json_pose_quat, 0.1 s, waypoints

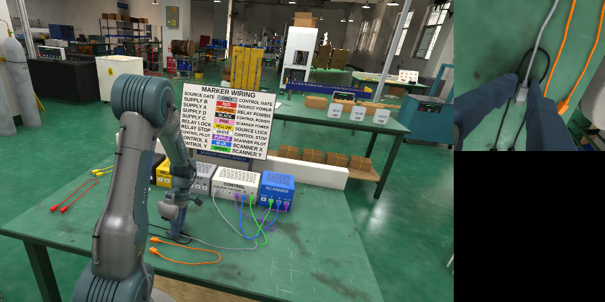R 371 -62 816, -27 7 -96, -93 23 28, 21. Base. Camera -337 -197 1481, 91 -3 -41, 0 -100 8
{"arm": {"position": [0.371, -0.062, 0.816], "rotation": [0.086, 0.612, -0.778, -0.112], "gripper": 0.021}, "base": [0.000, 0.000, 0.000]}

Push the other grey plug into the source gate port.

{"arm": {"position": [0.370, -0.062, 0.817], "gripper": 0.000}}
